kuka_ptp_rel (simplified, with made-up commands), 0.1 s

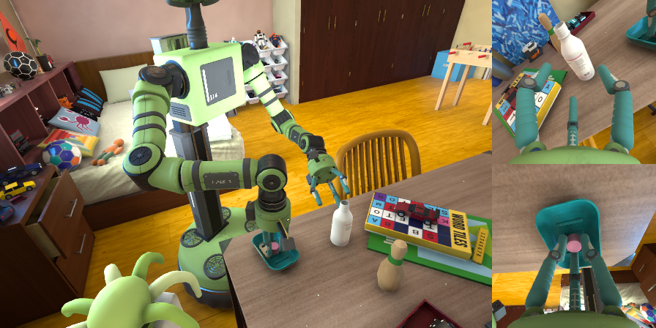R joints 58 44 -64 85 68 -91 -141, 518 -268 28, 0 0 -100, -8 -100 0, 25. L joints 26 11 -41 87 -141 26 -14, 596 -74 77, 67 -69 -28, -72 -69 0, 78. Torso joints 671. Camera 774 -629 557, -57 63 -53, 78 62 -9

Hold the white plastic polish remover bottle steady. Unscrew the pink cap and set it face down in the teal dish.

R: PTP_REL {A1 -0.04, A2 -0.03, A3 -0.01, A4 -0.09, A5 -0.02, A6 0.06, A7 -0.06}
R: GRIP(9.0)
L: PTP_REL {A1 0.03, A2 -0.02, A3 -0.02, A4 -0.07, A5 0.03, A6 -0.02, A7 -0.02}
